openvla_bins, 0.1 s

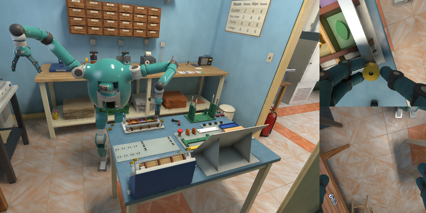R -850 -235 1175, -9 89 45, 98 0 19, 126, tips 0 -75 146, 12 74 147, -12 74 147. L -20 52 1515, -9 89 44, 2 -44 90, 22, tips 0 19 146, 12 -19 146, -12 -19 147. Base. Camera 805, 9 -89 -45

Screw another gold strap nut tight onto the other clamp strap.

128 128 128 128 128 128 255 128 128 128 128 128 128 128 128 128 127 128 127 132 88 110 50 128 128 128 128 128 128 128 128 128 128 128 128
